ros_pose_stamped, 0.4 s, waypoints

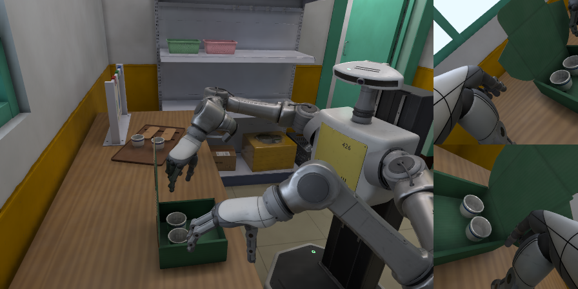R 670 -67 115, 10 -11 -99, 84 54 3, 40, tips 12 12 134, 17 89 136, 7 48 76, -11 45 68. L 671 282 178, 18 -10 -98, -86 46 -21, 104, tips 9 10 133, 25 -112 135, 6 -113 135, -11 -113 131. Base. Camera 863 694 619, -34 -84 -43, -93 36 4
right_pose: {position: {x: 0.6699, y: -0.0672, z: 0.1151}, orientation: {x: 0.481, y: 0.873, z: -0.022, w: 0.070}}
right_gripper: {position: 0.0401}
right_thumb: {thumb_x: 0.0123, thumb_y: 0.0121, thumb_z: 0.1340}
right_index: {index_x: 0.0166, index_y: 0.0891, index_z: 0.1357}
right_middle: {middle_x: 0.0066, middle_y: 0.0476, middle_z: 0.0762}
right_ring: {ring_x: -0.0106, ring_y: 0.0451, ring_z: 0.0676}
left_pose: {position: {x: 0.6714, y: 0.2825, z: 0.1777}, orientation: {x: -0.511, y: 0.853, z: -0.090, w: 0.054}}
left_gripper: {position: 0.1037}
left_thumb: {thumb_x: 0.0088, thumb_y: 0.0100, thumb_z: 0.1331}
left_index: {index_x: 0.0249, index_y: -0.1124, index_z: 0.1349}
left_middle: {middle_x: 0.0065, middle_y: -0.1126, middle_z: 0.1353}
left_ring: {ring_x: -0.0114, ring_y: -0.1133, ring_z: 0.1313}
base: {forward: 0.0000, left: 0.0000, turn_left: 0.000}

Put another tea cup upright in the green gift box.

right_pose: {position: {x: 0.6542, y: -0.2144, z: 0.1169}, orientation: {x: 0.481, y: 0.875, z: -0.016, w: 0.063}}
right_gripper: {position: 0.0400}
right_thumb: {thumb_x: 0.0122, thumb_y: 0.0119, thumb_z: 0.1339}
right_index: {index_x: 0.0166, index_y: 0.0889, index_z: 0.1357}
right_middle: {middle_x: 0.0066, middle_y: 0.0472, middle_z: 0.0795}
right_ring: {ring_x: -0.0106, ring_y: 0.0437, ring_z: 0.0708}
left_pose: {position: {x: 0.6715, y: 0.2826, z: 0.1776}, orientation: {x: -0.511, y: 0.853, z: -0.089, w: 0.055}}
base: {forward: 0.0000, left: -0.0001, turn_left: 0.000}
